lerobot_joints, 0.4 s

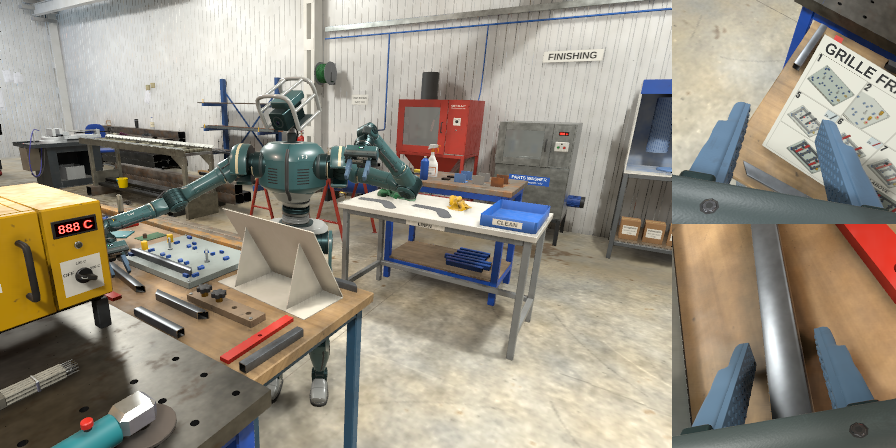R joints 37 53 -9 29 -81 85 -99, 494 -552 21, 50 60 -62, 77 -64 0, 44. L joints 64 62 -21 123 -109 93 34, 473 290 395, 77 -17 -62, -20 -98 2, 49. Torso joints 434. Base. Camera 1813 316 619, -96 -6 -28, -7 100 2
{"right_j1.pos": 36.7, "right_j2.pos": 52.7, "right_j3.pos": -8.7, "right_j4.pos": 29.2, "right_j5.pos": -80.6, "right_j6.pos": 84.7, "right_j7.pos": -99.0, "right_grip.pos": 40, "left_j1.pos": 64.3, "left_j2.pos": 62.3, "left_j3.pos": -21.3, "left_j4.pos": 123.4, "left_j5.pos": -108.7, "left_j6.pos": 93.2, "left_j7.pos": 33.9, "left_grip.pos": 45, "t1.pos": 433.9, "forward.pos": 0.0, "left.pos": 0.0, "turn_left.pos": 0.0}

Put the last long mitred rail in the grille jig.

{"right_j1.pos": 36.5, "right_j2.pos": 52.8, "right_j3.pos": -8.6, "right_j4.pos": 29.5, "right_j5.pos": -80.5, "right_j6.pos": 84.7, "right_j7.pos": -98.7, "right_grip.pos": 0, "left_j1.pos": 64.3, "left_j2.pos": 62.4, "left_j3.pos": -21.3, "left_j4.pos": 123.4, "left_j5.pos": -108.7, "left_j6.pos": 93.2, "left_j7.pos": 33.9, "left_grip.pos": 45, "t1.pos": 433.9, "forward.pos": 0.2, "left.pos": 0.1, "turn_left.pos": 0.0}
